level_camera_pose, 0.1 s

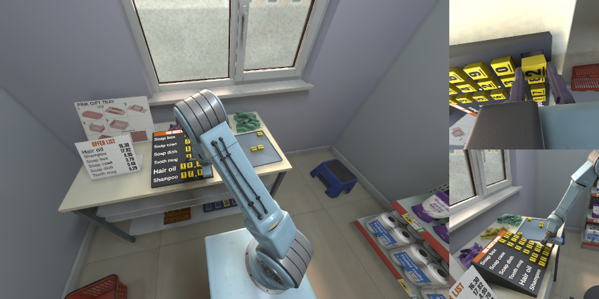R -102 666 496, -6 97 25, 20 26 -94, 32. Camera 732, 0 73 69, 100 0 0
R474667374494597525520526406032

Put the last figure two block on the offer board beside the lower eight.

R474667374495597525520526405001
